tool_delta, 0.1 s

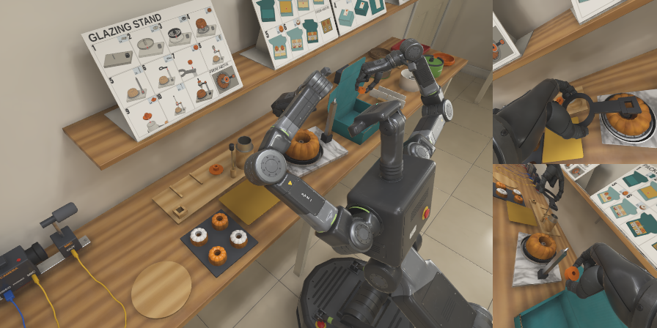R 474 708 1185, -26 97 0, -97 -26 0, 14, tips 15 26 124, 15 66 125, 6 45 63, -11 43 56, -22 41 51. L 158 695 973, 12 98 17, 82 0 -58, 73, tips 15 -4 125, 24 -92 125, 6 -93 125, -10 -42 56, -22 -42 51. Base. Camera 987, 0 69 72, 100 0 0

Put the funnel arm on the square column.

R500500500500500500486t502524492i504475491m500500500r500500500l501499500 L560512512499500503485t502469497i499517500m500514499r500500500l500500500 B500500500
